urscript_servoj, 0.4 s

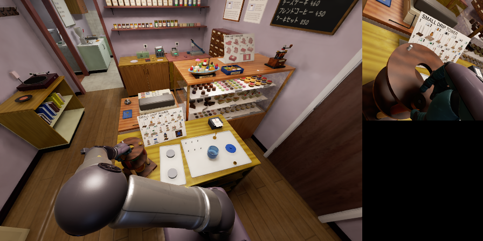R joints -77 47 -37 92 -15 41 90, 472 345 324, -1 0 -100, 89 -46 -1, 20, tips 15 22 124, 15 71 125, 6 43 74, -10 40 66, -21 39 60. Torso joints 909. Base. Camera 19 132 978, 68 -22 -70, -30 -95 0
servoj([-1.3395, 0.8161, -0.6398, 1.5975, -0.2687, 0.7192, 1.5678])
rq_move(202)
set_thumb([0.015, 0.022, 0.124])
set_index([0.015, 0.071, 0.125])
set_middle([0.006, 0.043, 0.074])
set_ring([-0.010, 0.040, 0.066])
set_little([-0.021, 0.039, 0.060])
set_torso([0.909])
set_base([0.000, 0.000, 0.0000])

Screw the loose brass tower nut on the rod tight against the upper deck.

servoj([-1.0006, 0.6052, -0.3165, 1.8412, -0.5144, 0.1414, 0.9172])
set_thumb([0.014, 0.023, 0.124])
set_middle([0.006, 0.044, 0.073])
set_base([0.000, 0.000, 0.0001])
